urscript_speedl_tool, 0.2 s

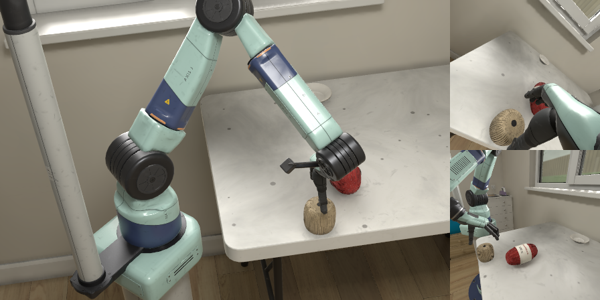R 150 1015 1130, 0 100 6, -6 -6 100, 95, tips 15 -8 124, 21 102 125, 4 102 125, -13 103 122, -28 101 104. Camera 1125, -4 61 79, 100 7 0

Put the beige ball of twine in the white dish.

speedl(in_tool([-0.003, -0.004, 0.025, 0.00, 0.00, 0.00]), a=5)
rq_move(2)
set_thumb([0.000, 0.000, 0.000])
set_index([0.000, 0.000, 0.000])
set_middle([0.000, 0.000, 0.000])
set_ring([0.000, 0.000, 0.000])
set_little([0.000, 0.000, 0.000])
